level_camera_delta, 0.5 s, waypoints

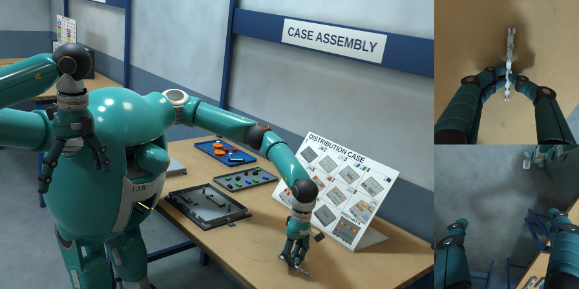R -259 398 829, 1 100 0, 56 0 83, 126, tips 0 -75 146, 12 74 147, -12 74 147. L 304 761 1120, 1 100 0, -74 1 -68, 2, tips 0 11 146, 12 -8 148, -12 -8 148. Base. Camera 780, 3 34 94, 100 -9 0

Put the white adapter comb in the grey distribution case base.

R500500500i500500500m500500500 L466457510500505501498t500492496i500505497m500505497 B500500500
